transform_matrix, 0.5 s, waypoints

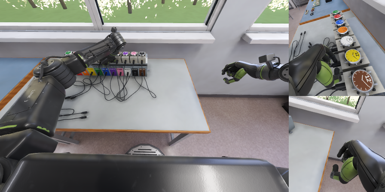R 471 -404 193, 14 40 -90, 98 -17 8, 12, tips 17 27 106, 17 67 108, 7 43 74, -10 41 66, -21 39 59. L 652 252 141, 39 3 -92, 15 -99 3, 7, tips 14 -31 106, 18 -61 108, 7 -45 63, -10 -43 56, -22 -42 51. Base. Head 1 56. Camera 95 -1 558, 56 1 -83, 2 -100 0
right matrix: 0.120 0.982 0.142 0.471 0.899 -0.169 0.403 -0.404 0.420 0.079 -0.904 0.193; gripper: 0.012; thumb: 0.017 0.027 0.106; index: 0.017 0.067 0.108; middle: 0.007 0.043 0.074; ring: -0.010 0.041 0.066; little: -0.021 0.039 0.059
left matrix: 0.910 0.146 0.389 0.652 0.147 -0.989 0.029 0.252 0.389 0.031 -0.921 0.141; gripper: 0.007; thumb: 0.014 -0.031 0.106; index: 0.018 -0.061 0.108; middle: 0.007 -0.045 0.063; ring: -0.010 -0.043 0.056; little: -0.022 -0.042 0.051
base: 0.000 0.000 0.000
head: 0.021 0.970

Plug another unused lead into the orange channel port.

right matrix: 0.120 0.982 0.143 0.470 0.900 -0.169 0.403 -0.403 0.420 0.081 -0.904 0.194; gripper: 0.013; thumb: 0.017 0.028 0.106; ring: -0.010 0.040 0.065; little: -0.021 0.040 0.059
left matrix: 0.922 -0.040 0.385 0.592 -0.006 -0.996 -0.088 0.247 0.387 0.079 -0.919 0.173; gripper: 0.012; thumb: 0.016 -0.027 0.106; index: 0.017 -0.066 0.107; middle: 0.006 -0.044 0.074; ring: -0.010 -0.040 0.065; little: -0.021 -0.038 0.058
base: 0.000 0.000 0.001
